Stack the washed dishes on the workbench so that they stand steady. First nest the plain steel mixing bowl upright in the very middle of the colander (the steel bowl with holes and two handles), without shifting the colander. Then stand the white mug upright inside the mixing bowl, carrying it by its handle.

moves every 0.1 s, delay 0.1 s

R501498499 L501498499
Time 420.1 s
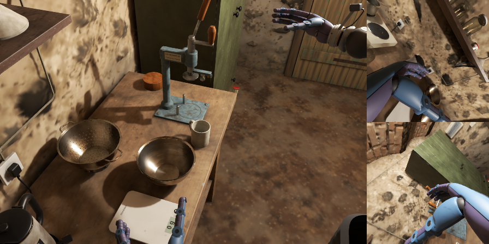C543 R580606474400494505504510599116t515473639i523611642m506611642r489611637e736627506 L487646333475493597592467522116t515527639i523389642m506389642r489389637e545757251

hold
Rr500488501
Rr499450491 L501499499
Ri501500500r500428464
Rr502439437
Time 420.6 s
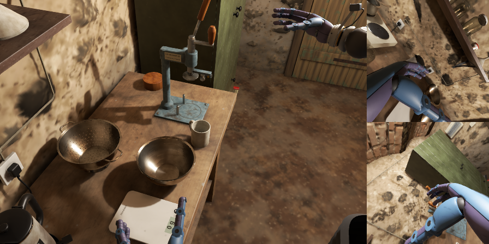C543 R580606475400494505504510599116t515473639i523611642m506611642r489575634e736627506 L487646333475493597592467522116t515527639i523389642m506389642r489389637e545757251

Rr502472446
hold
Rr501500491
hold
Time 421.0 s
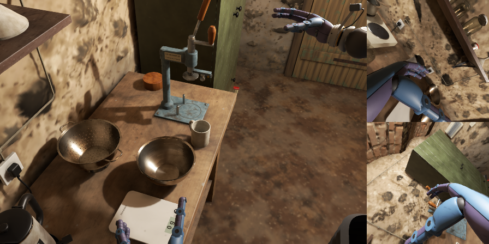C543 R580606474400494505504510599116t515473639i524611642m506611642r491531572e736627506 L487646333475493597592467522116t515527639i523389642m506389642r489389637e545757251

R500501498t500503501i500496500m500496500r500500499
R499504497t500507502i500493500m500493500
R498503497t500509502i500490500m500490500
Rt500511502i500490500m500490500
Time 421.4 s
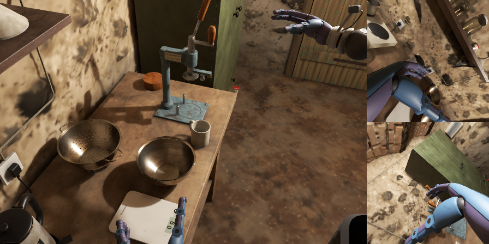C543 R580607474400494505504510599113t515477640i524605642m506606642r491531571e736627506 L487646333475493597592467522116t515527639i523389642m506389642r489389637e545757251

Rt500509503i500490500m500489500
R502498499t500510502i500490500m500489500
Rt500511500i500489500m500489500
Rt500511499i500489500m500490500
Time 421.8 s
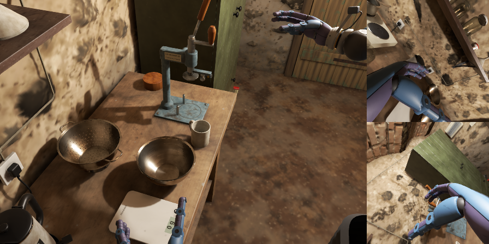C543 R579607474400494505504510599085t515491644i524592642m506591642r491531571e735626506 L487646333475493597592467522116t515527639i523389642m506389642r489389637e545757251

Ri500489500m500490500
R502497498t500502500i500490500m500489500
Rt500503498i500490500m500489500
Rt500505499i500489500m500489500
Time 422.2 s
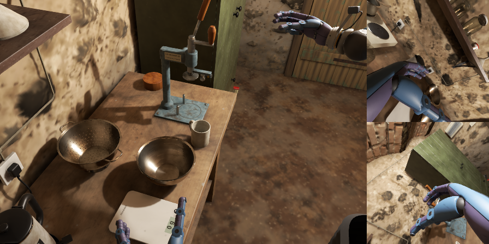C543 R579607474400494505504510599068t515496644i524579642m506580642r491531571e735626506 L487646333475493597592467522116t515527639i523389642m506389642r489389637e545757251

Rt500505500i500493500m500494500
Rt500507501i500495500m500495500
Rt500509501i500496500m500496500
Rt500511501
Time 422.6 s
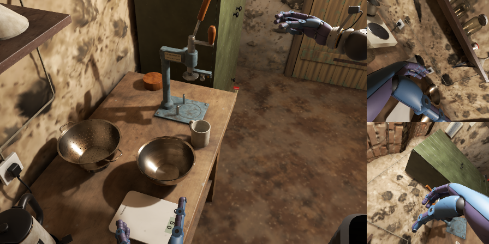C543 R580607474400494505504510599049t515504644i524568642m506568642r491531571e735626505 L487646333475493597592467522116t515527639i523389642m506389642r489389637e545757251

Rt500511501
R502499500499500500500t500504500i499497499m500497499r500500499
R502502502497499500500t500515501i499491497m500491497r500501497e500503502
R502505505494498500500t500501500i500501500m501500500r501500500e503506503
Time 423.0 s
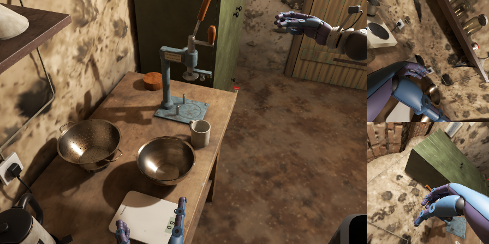C543 R580607474400494505504511599034t515515645i523564642m506564642r491531570e735626506 L487646333475493597592467522116t515527639i523389642m506389642r489389637e545757251

R502508507492497500500t500505500i500501500m501500500r500500501e504508504
R502510508490496500500t500495499i501505502m500505502e505511506
R502512509488495500500i500502501e507513507
R502515510485494501500e508516507
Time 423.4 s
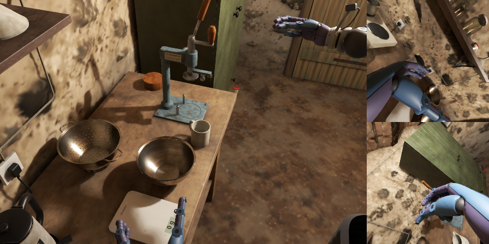C543 R580611477400494500499524597030t515519645i524564642m506564642r491532570e738630507 L487646333475493597592467522116t515527639i523389642m506389642r489389637e545757251

R502517510482493501500m500501500e509519508
R502519509480493501500e509523510
R502519508478492502500e509524510
R502520507475491503500e509527511
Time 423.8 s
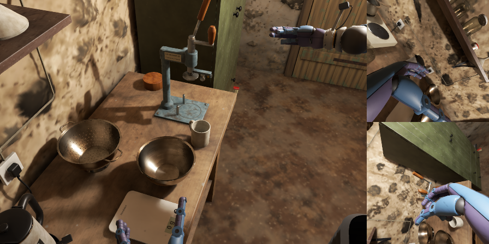C543 R580620481401491492489549586033t515518644i523565642m506566642r491532570e742639511 L487646333475493597592467522116t515527639i523389642m506389642r489389637e545757251

R502519505473490504500e508530512
R501519502471489504500e506533513
R500518500468488505500e504534512
R499516498466488506500e502536513
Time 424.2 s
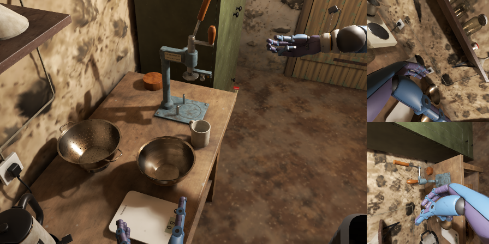C543 R581628483404479484473578556033t515518644i523565642m506566642r491532570e746652516 L487646333475493597592467522116t515527639i523389642m506389642r489389637e545757251

R498513497464488506500e499538514
R497510495462487507500e495540514
R496507494460487507500e492541514
R495504494459487507500e489541514
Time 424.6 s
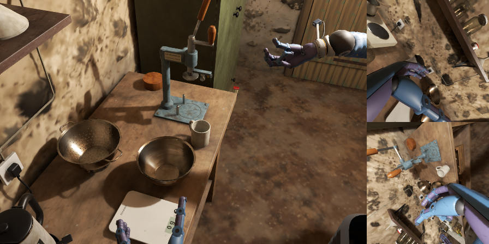C543 R580633482410459484458591502033t515518644i523565642m506566642r491532570e747669522 L487646333475493597592467522116t515527639i523389642m506389642r489389637e545757251

R494501495458486508500e485541513
R492499496457486508500e481544514
R490499497456486506500e473545514
R487499497455487505500
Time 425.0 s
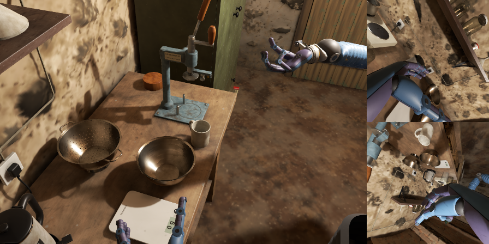C543 R577633482418443499455567441033t515518644i523565642m506566642r491532570e742685527 L487646333475493597592467522116t515527639i523389642m506389642r489389637e545757251

R484499498455487505500e465541512 Le500501502
R481501499455487504500
R476501498454487502500
R472506497455488500500
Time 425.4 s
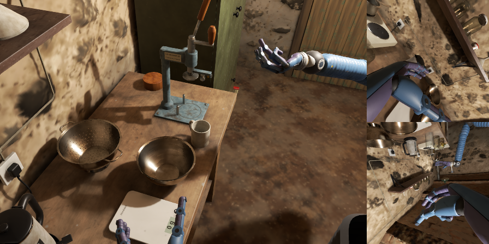C543 R571633483420443519465519408033t515518644i523565642m506566642r491532570e729701532 L487646333475493597592467522116t515527639i523389642m506389642r489389637e545757251

R469509495458489499500
R466513493459489497500e450526504
R464517490461490495500e451519502
R464519485463491493500e451511500
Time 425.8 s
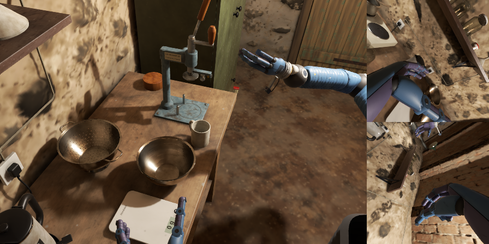C543 R557639483414463536480459411033t515518644i523565642m506566642r491532570e710711534 L487646333475494597592467522116t515527639i523389642m506389642r489389637e545757251

R463525480464492491500e451509499
R462528476466493489500e451506498
R463532471469493488500e452503496
R465534467472494487500e454500495
